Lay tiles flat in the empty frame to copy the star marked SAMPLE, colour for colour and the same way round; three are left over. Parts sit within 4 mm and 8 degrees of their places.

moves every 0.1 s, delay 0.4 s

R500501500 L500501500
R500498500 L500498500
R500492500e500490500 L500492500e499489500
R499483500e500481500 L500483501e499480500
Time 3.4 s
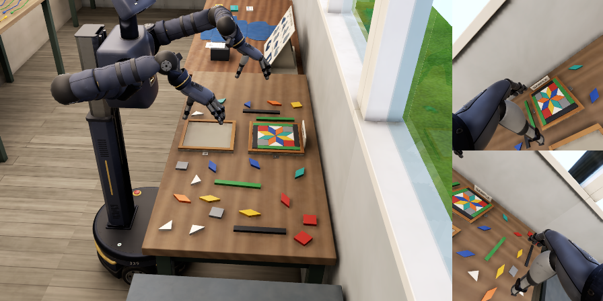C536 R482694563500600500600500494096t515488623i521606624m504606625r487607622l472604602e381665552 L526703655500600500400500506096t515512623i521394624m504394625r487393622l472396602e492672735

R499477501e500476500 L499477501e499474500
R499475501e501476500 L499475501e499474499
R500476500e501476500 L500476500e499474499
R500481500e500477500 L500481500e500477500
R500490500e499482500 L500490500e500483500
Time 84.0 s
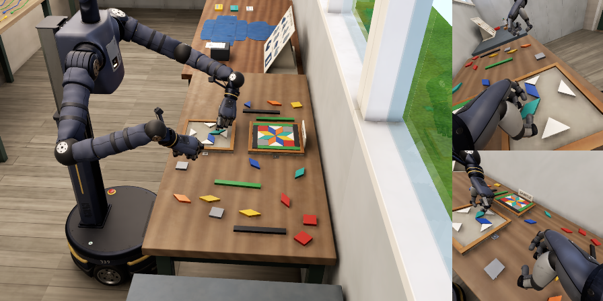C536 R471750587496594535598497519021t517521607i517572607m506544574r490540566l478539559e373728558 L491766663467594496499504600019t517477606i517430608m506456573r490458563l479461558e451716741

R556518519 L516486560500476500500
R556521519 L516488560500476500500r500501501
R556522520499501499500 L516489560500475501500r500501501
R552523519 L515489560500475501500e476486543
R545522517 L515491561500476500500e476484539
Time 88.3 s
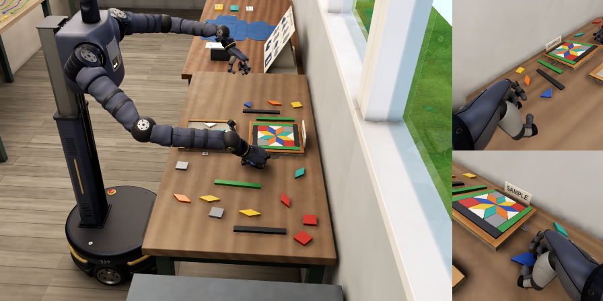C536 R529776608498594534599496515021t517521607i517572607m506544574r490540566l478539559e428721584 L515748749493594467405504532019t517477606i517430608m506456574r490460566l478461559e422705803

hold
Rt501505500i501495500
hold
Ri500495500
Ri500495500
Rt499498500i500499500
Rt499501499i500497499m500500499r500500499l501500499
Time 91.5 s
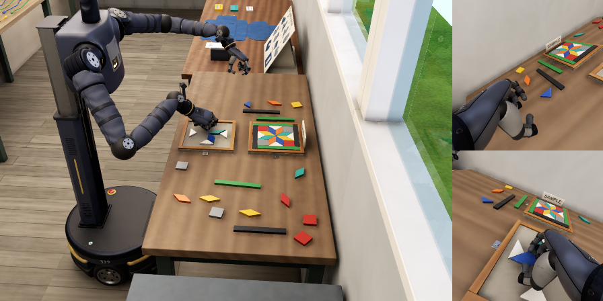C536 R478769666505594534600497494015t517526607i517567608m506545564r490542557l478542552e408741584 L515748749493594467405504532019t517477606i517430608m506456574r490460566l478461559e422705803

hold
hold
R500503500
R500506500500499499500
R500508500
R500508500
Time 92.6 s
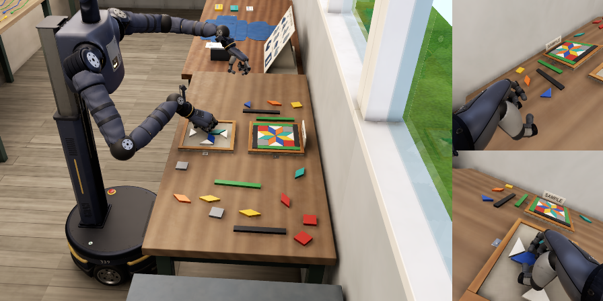C536 R478772666506594534600496494015t518526607i517567608m506545566r490542558l478541553e407742584 L515748749493594467405504532019t517477606i517430608m506456574r490460566l478461559e422705803

R501501500
hold
hold
hold
hold
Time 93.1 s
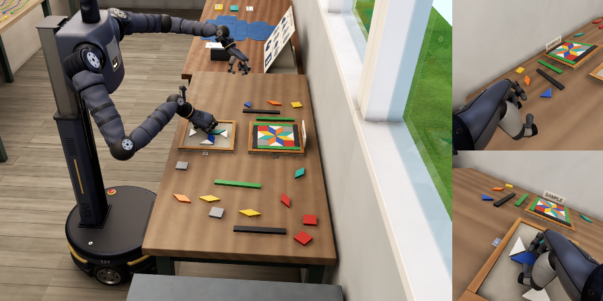C536 R478773666506594534600496494015t518526607i517567608m506545566r490542558l478541553e407742584 L515748749493594467405504532019t517477606i517430608m506456574r490460566l478461559e422705803

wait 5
R500502500t499501499i500498499
Rt499500500i500499500
Rt500498500i500502500
Rt500497500i500503500
Rt500495500i500505500
Rt499497500i499504500m500499503r500500502l500500502
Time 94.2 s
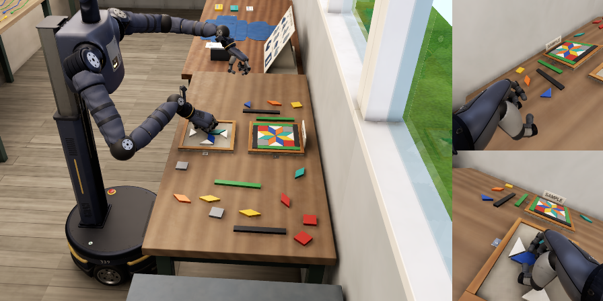C536 R479773667506594534600496494015t517526607i517567608m506545566r490542558l478541553e407742584 L515748749493594467405504532019t517477606i517430608m506456574r490460566l478461559e422705803

Rm500499505r500498503l500500503
Rm500500506r500497504
R500497500m500500505r500498504l500500503
R500490500r500500502
R499486496500502500500m500500502r500500502
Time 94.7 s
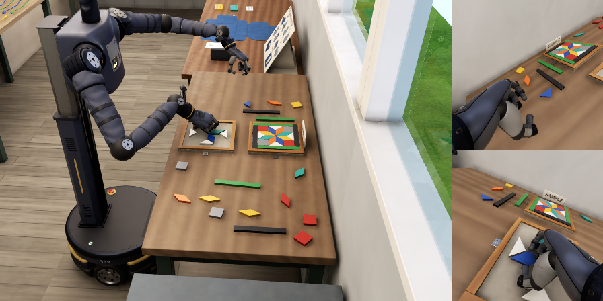C536 R479773666506594534600496494022t517521607i517572608m506544568r490541560l478541555e407742584 L515748749493594467405504532019t517477606i517430608m506456574r490460566l478461559e422705803

R498487489500505500500m500500501r500500502l500500501e502493492
R496490477500510500500r500500502
R494492464500515500500r500501501
R492494453500519500500r500501501l501499501
R491495447500522500500
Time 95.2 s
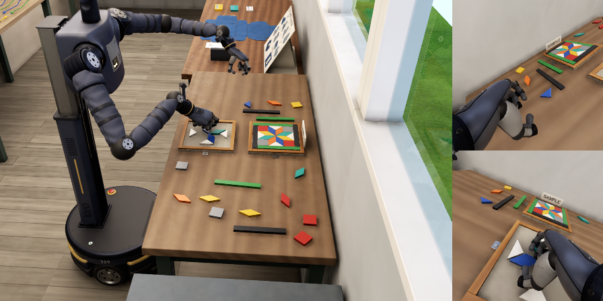C536 R478768665507594534599496490022t516521607i517572608m506544574r490539564l478541558e407740583 L515748749493594467405504532019t517477606i517430608m506456574r490460566l478461559e422705803

R490496444500524500500e478490477
R490497442500525501500l500499501e479488477
R491498442500525501500e479488479
R491500442499525500500e480487482
R491501442499525500500e481486483
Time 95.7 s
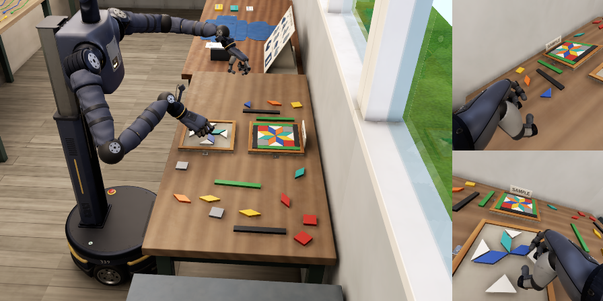C536 R474764640519594529590496457022t516521607i517572608m506544574r490540566l479540559e396737572 L515748749493594467405504532019t517477606i517430608m506456574r490460566l478461559e422705803

R491502443500525501500e482486484
R491503443500525501500e483486486
R491505443500525500500e484486487
R491506443499525500500e486486488
R491506443499525500500
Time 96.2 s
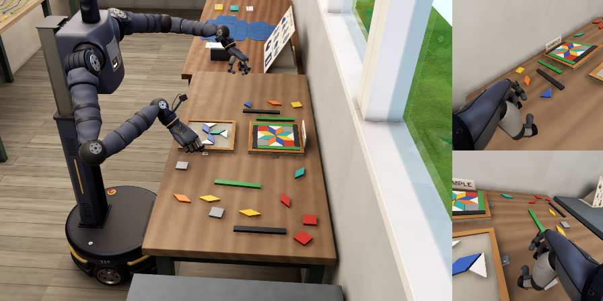C536 R470763609529594519561496421022t516521607i517572608m506544574r490540566l478539560e384730562 L515748749493594467405504532019t517477606i517430608m506456574r490460566l478461559e422705803

R491506443500525500500
R491509443500525501500
R492509447500523500500
R493509454499520500500e498494496
R495507464499516500500
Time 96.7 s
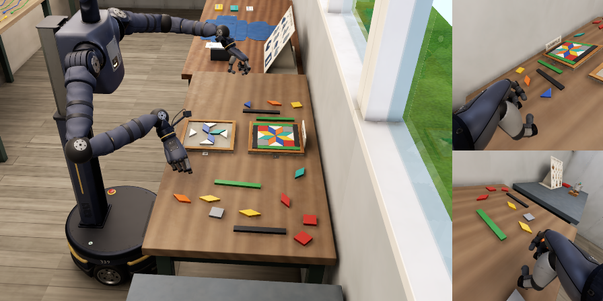C536 R465765578535594504520497402022t516521607i517572608m506544574r490540566l478539560e376724556 L515748749493594467405504532019t517477606i517430608m506456574r490460566l478461559e422704803

R497505475500511500500
R498504486500506501500
R499502493499503501500
R500501497
R500501499500501500500
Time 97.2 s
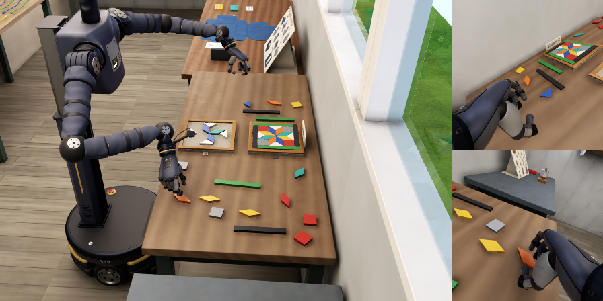C536 R462769555534594493487497401022t516521607i517572608m506544574r490540566l478539560e374722555 L515748749493594467405504532019t517477606i517430608m506456574r490460566l478461559e422705803

hold
hold
hold
hold
R501507500
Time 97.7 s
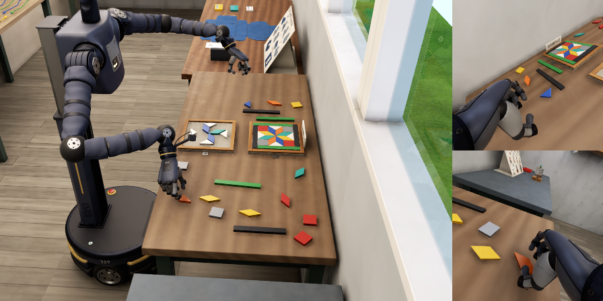C536 R462769553533594491484497401022t516521607i517572608m506544574r490540566l478539560e375722555 L515748749493594467405504532019t517477606i517430608m506456574r490460566l478461559e422705803

R502513501
R502515501
R501514501
R500511500
R500508500
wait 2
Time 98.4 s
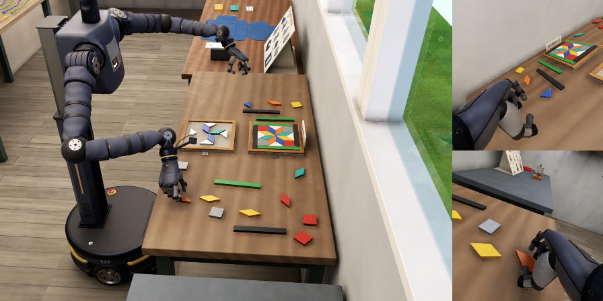C536 R463774554533594491484497401022t516521607i517572608m506544574r490540566l478539560e375725557 L515748749493594467405504532019t517477606i517430608m506456574r490460566l478461559e422705803

hold
Rt501505500i501495500
hold
Ri501495500
Rt500503500i500495500
Rt500497500i500499500
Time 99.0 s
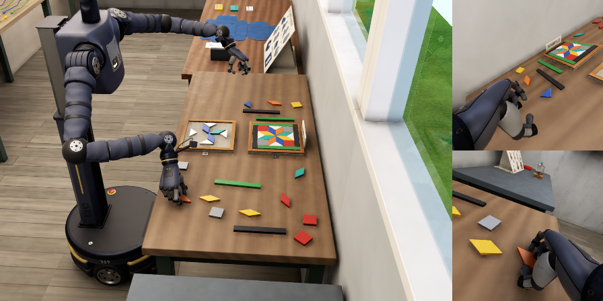C536 R463776554533594491484497401022t516521607i517572608m506544574r490540566l478539560e375726557 L515748749493594467405504532019t517477606i517430608m506456574r490460566l478461559e422705803

R500502500t500500499i500498499r500500499l501500499
Rt500502498i501497498m500500497r500500497l501501498
Rl501500497
R500497500t500504499i501495499m500500497r500500497
R500490500m500500497r500500497l500500498
R501483503500499499500t500504499i501493498m500500497r500500497l500500498
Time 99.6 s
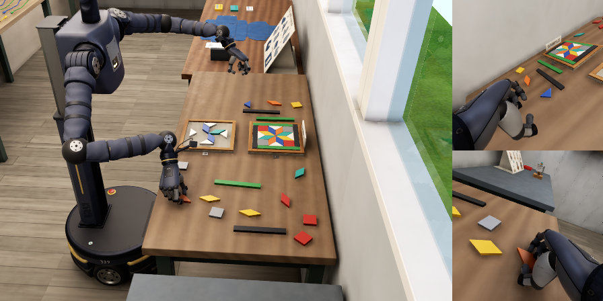C536 R463776554533594491484497401016t517524606i517566608m506544573r490540565l479539559e375726557 L515748749493594467405504532019t517477606i517430608m506456574r490460566l478461559e422705803

R502481510500496500500t500506498i501492497m500500497r500500497l500500498e502489493
R504484522500491500500m500500497r500500497l501501498
R508489535500485500500
R510494546500480500500m500500497r500501498l500501498
R511497553500477500500t500504498i501495498r500501498
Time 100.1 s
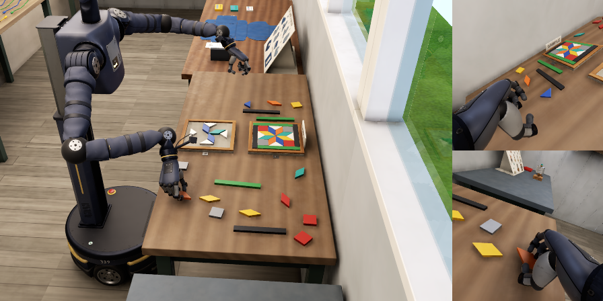C536 R463770555534594492486497401015t517525607i518566608m506544568r490540561l479539555e375723555 L515748749493594467405504532019t517477606i517430608m506456574r490460566l478461559e422705803

R512498556500476500500t500503498m500501499r500501499l500501499e512507506
R513499557500475500500m500500501r500502500
R513500557500475500500l500500501
R513500557501475499500m500500501
R512500557501475499500t500504498i501494498e518510512
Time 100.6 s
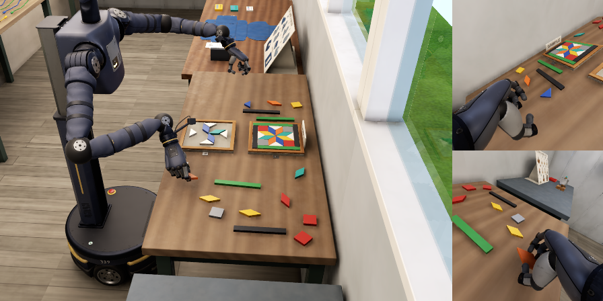C536 R468766580534594504522496403015t517525607i518566608m506544565r490541558l478541553e379726558 L515748749493594467405504532019t517477606i517430608m506456574r490460566l478461559e422705803

R512501557500475500500m500501499r499500499l500500499e520509513
R513502557500475500500t500505498i501493497m500501498l500501498e522510515
R514503557501475500500t500506497i501492496r500501498e523510517
R513504557501475500500m500500498e524509518
R513504557501476500500r500501499e525507519
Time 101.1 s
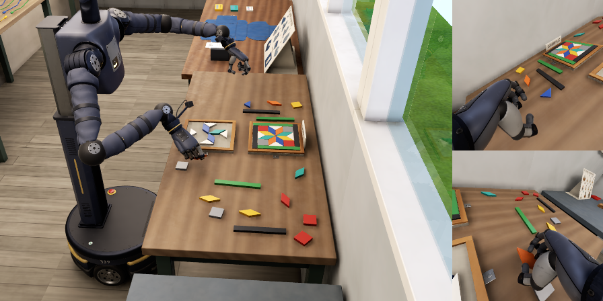C536 R475765611529594518563496423015t517525607i518566609m506544566r490542558l478541553e388733565 L515748749493594467405504532019t517477606i517430608m506456574r490460566l478461559e422705803

R513505557501476500500e526505521
R513506557500475500500e527504522
R512506554500477500500e527503522
R511505547501480500500e524501520
R509505536501484500500e519499516
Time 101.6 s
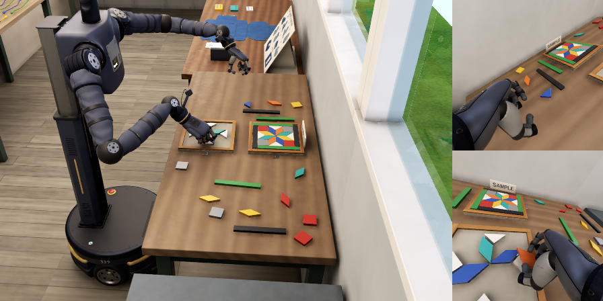C536 R481767642517594530591497458015t518525607i518566608m506545563r490543556l478542551e401738575 L515748749493594467405504532019t517477606i517430608m506456574r490460566l478461559e422704803

R506504524501489500500e513498511
R503503514501494500500e508499506
R502501507t500505498i501493497r500500499
R501502502500499500500t500503498i500495498
Rm500500501r500499501l501499501
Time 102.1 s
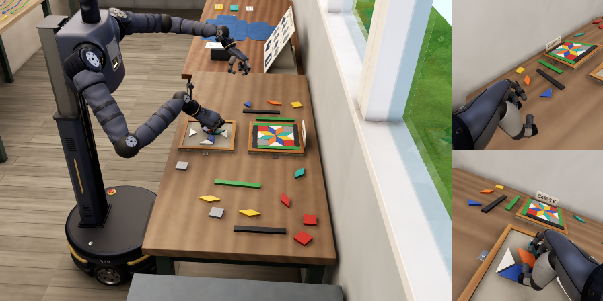C536 R486769665506594534600497491015t518525607i518566608m506545563r490543556l478542551e412739585 L515748749493594467405504532019t517477606i517430608m506456574r490460566l478461559e422704803

Rm500499502r500499502
Rm500499503r500499503l501499502
hold
hold
R500501501500500499500
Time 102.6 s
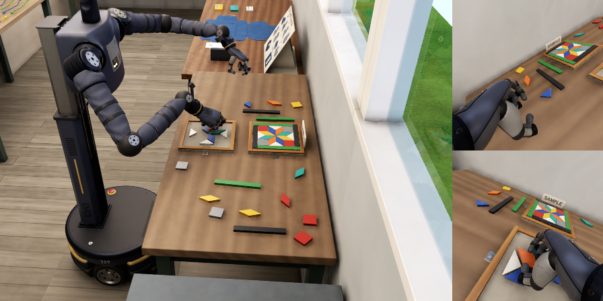C536 R487769667505594534600497493015t518525607i517566609m506545564r490542557l478541552e413739586 L515748749493594467405504532019t517477606i517430608m506456574r490460566l478461559e422705803

R500502502499501499500
R500503502
R501504501
R500505500
R500505500
R500504500
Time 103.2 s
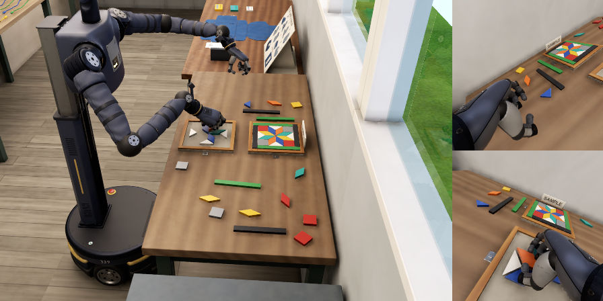C536 R487770667507594533600496493015t518525607i517566609m506544566r490542559l479541553e413739587 L515748749493594467405504532019t517477606i517430608m506456574r490460566l478461559e422705803

R500503500
R499502499
R499502497
R499501497
R499501497
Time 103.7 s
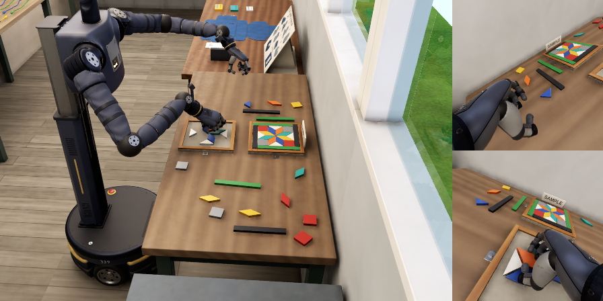C536 R487771667506594533600496492015t518525607i517566609m506544566r490542559l479541553e412740587 L515748749493594467405504532019t517477606i517430608m506456574r490460566l478461559e422705803

Rt498502499m500500501
hold
hold
Rt500501499i501497499
Rt501500500i500499500m500500499
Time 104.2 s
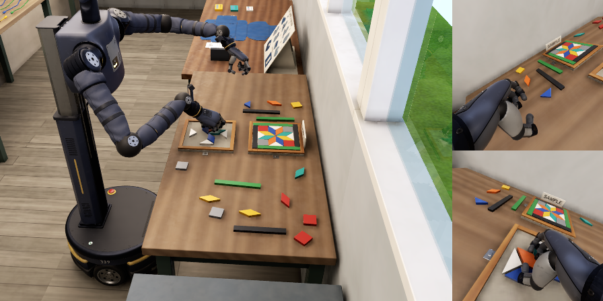C536 R486772666507594533600496492015t518525607i517566609m506544566r490542559l479541553e412740586 L515748749493594467405504532019t517477606i517430608m506456574r490460566l478461559e422705803

Rt501498500i500502500
Rt500497500i499503500
Rt499495501i499505500
Rt499495500i499504500
hold
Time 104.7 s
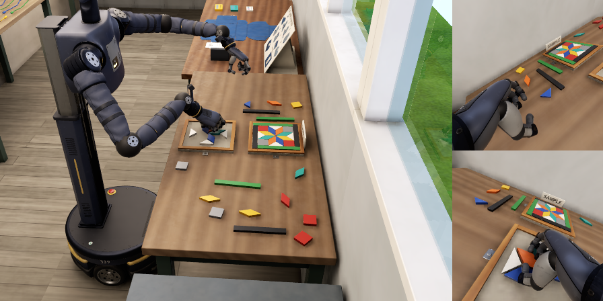C536 R486772666506594533600496492015t518525607i517567609m506544566r490542559l479541553e412740586 L515748749493594467405504532019t517477606i517430608m506456574r490460566l478461559e422705803

Rt500497500
R499498500t500498500
R499491500
R500486495500501499500t500501500i500501500m500500503r500500502l500500502
R500487488500504500500t499503500i500501499m500500505r500498503l500499504
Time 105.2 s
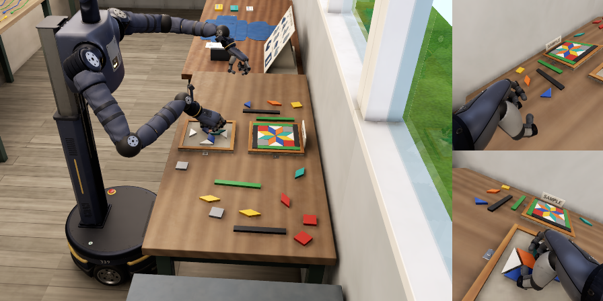C536 R486771666506594533600496492023t517520607i516572609m506544566r490542559l479541553e412740586 L515748749493594467405504532019t517477606i517430608m506456574r490460566l478461559e422705803

R500490475500508500500m500500506r500498504
R500492460500512500500i500500499m500500505r500498503l500499504e489491478
R500493447500516500500r500500502e483488472
R499495439500519500500m500500502r500500502e479488471
R499497436500520500500t500500499r500500502l501500501e477488472
